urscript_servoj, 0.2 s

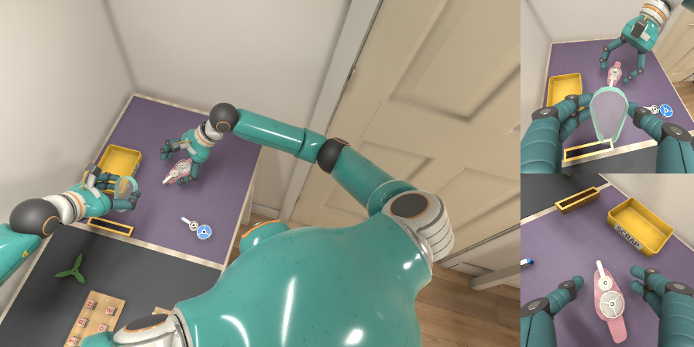R joints 66 22 -41 90 64 -73 49, 497 104 51, 8 62 -78, 97 12 20, 65, tips 0 -42 146, 12 40 147, -12 40 147. L joints 40 103 -31 132 -80 32 -100, 429 234 159, 42 -54 -73, -79 -61 0, 44, tips 0 34 145, 12 -27 146, -12 -27 146. Torso joints 447. Base. Camera 1 140 917, 40 -26 -88, -42 -91 7
servoj([1.1502, 0.3823, -0.7162, 1.5689, 1.1150, -1.2705, 0.8615]) # right
rq_move(123) # right
set_thumb([0.000, -0.042, 0.146]) # right
set_index([0.012, 0.040, 0.147]) # right
set_middle([-0.012, 0.040, 0.147]) # right
servoj([0.7023, 1.7918, -0.5475, 2.2961, -1.3886, 0.5615, -1.7437]) # left
rq_move(166) # left
set_thumb([0.000, 0.034, 0.145]) # left
set_index([0.012, -0.027, 0.146]) # left
set_middle([-0.012, -0.027, 0.146]) # left
set_torso([0.447])
set_base([0.000, 0.000, 0.0000])

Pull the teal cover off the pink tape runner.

servoj([1.1431, 0.3720, -0.7235, 1.5418, 1.1240, -1.2596, 0.8285]) # right
rq_move(171) # right
set_thumb([0.000, -0.030, 0.146]) # right
set_index([0.012, 0.028, 0.147]) # right
set_middle([-0.012, 0.028, 0.147]) # right
rq_move(196) # left
set_thumb([0.000, -0.002, 0.131]) # left
set_index([0.012, 0.003, 0.135]) # left
set_middle([-0.012, 0.004, 0.134]) # left
set_base([0.000, 0.000, -0.0001])
